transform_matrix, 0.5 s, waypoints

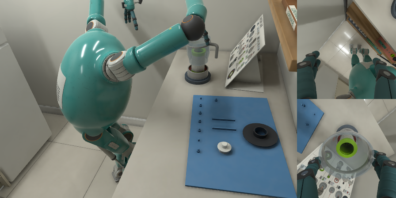R 526 -112 244, 17 1 -98, -16 99 -2, 120, tips 0 -70 146, 12 67 147, -12 67 147. L 287 236 278, 0 0 -100, 0 -100 0, 126, tips 0 75 145, 12 -74 147, -12 -74 147. Base. Camera -142 -1112 767, 27 75 -60, 91 -40 -9
right matrix: -0.971 -0.162 0.175 0.526 -0.163 0.987 0.010 -0.112 -0.174 -0.019 -0.985 0.244; gripper: 0.120; thumb: 0.000 -0.070 0.146; index: 0.012 0.067 0.147; middle: -0.012 0.067 0.147
left matrix: 1.000 0.001 0.001 0.287 0.001 -1.000 -0.002 0.236 0.001 0.002 -1.000 0.278; gripper: 0.126; thumb: 0.000 0.075 0.145; index: 0.012 -0.074 0.147; middle: -0.012 -0.074 0.147
base: 0.000 0.000 0.000

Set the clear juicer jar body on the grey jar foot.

right matrix: -0.960 -0.163 0.229 0.520 -0.162 0.987 0.023 -0.113 -0.230 -0.015 -0.973 0.205; gripper: 0.105; thumb: 0.000 -0.033 0.150; index: 0.012 0.036 0.150; middle: -0.012 0.036 0.150
left matrix: 1.000 0.001 0.000 0.287 0.001 -1.000 -0.001 0.236 0.000 0.001 -1.000 0.278
